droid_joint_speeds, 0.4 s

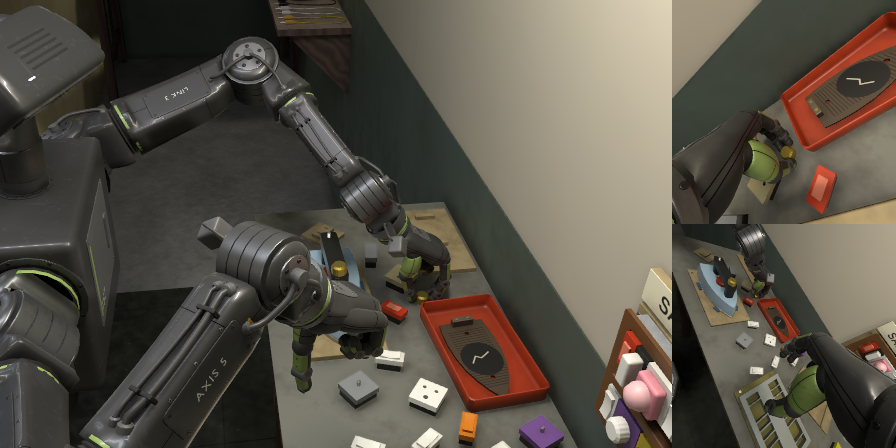R joints 129 78 -95 120 108 -78 11, 378 -276 212, 0 0 -100, 82 57 0, 68, tips 15 5 125, 24 88 126, 6 88 126, -10 40 66, -21 39 59. L joints 112 16 -125 87 73 -55 86, 589 60 17, -1 0 -100, -100 -9 1, 16, tips 15 -31 125, 24 -62 125, 6 -62 125, -10 -41 58, -21 -40 53. Torso joints 270. Base. Camera 271 -856 782, 15 82 -55, 99 -16 3

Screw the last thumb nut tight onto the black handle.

[0.00, 0.00, 0.00, 0.00, 0.00, 0.00, 0.00, 0.29, 0.000, 0.000, 0.000, 0.000, 0.000, 0.000, 0.000, 0.000, 0.000, 0.000, 0.000, 0.000, 0.000, 0.000, 0.000, 0.21, 0.06, 0.15, -0.02, 0.27, -0.17, -0.26, 0.98, 0.000, 0.000, 0.000, 0.000, 0.000, 0.000, 0.000, 0.000, 0.000, -0.001, -0.002, -0.002, -0.001, -0.002, -0.004, 0.002, 0.000, 0.000, 0.000]
